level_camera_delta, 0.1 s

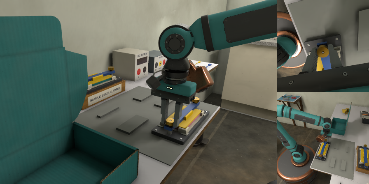R 102 302 563, 0 100 0, -84 0 55, 26. Camera 1160, 1 36 93, 100 -3 0

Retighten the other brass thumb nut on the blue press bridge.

R500500501500535500489
